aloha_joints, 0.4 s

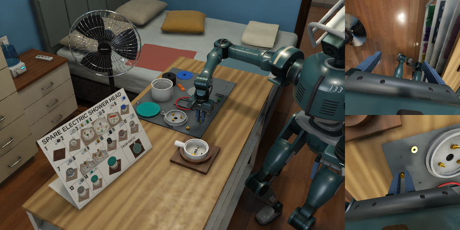R joints 78 79 -85 112 -95 85 7, 387 -383 845, 0 0 -100, 44 -90 0, 12. L joints 135 52 -123 102 -64 90 -125, 435 276 1037, 1 0 -100, 22 -98 0, 110. Torso joints 324. Base. Camera 1212 490 1802, -47 -63 -61, -80 60 0
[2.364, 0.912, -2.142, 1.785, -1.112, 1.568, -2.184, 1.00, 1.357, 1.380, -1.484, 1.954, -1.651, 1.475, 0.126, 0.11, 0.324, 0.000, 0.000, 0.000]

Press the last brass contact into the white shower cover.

[2.361, 0.914, -2.144, 1.790, -1.116, 1.562, -2.182, 1.00, 1.431, 1.171, -1.465, 1.850, -1.625, 1.568, 0.224, 0.00, 0.326, 0.000, 0.000, 0.000]
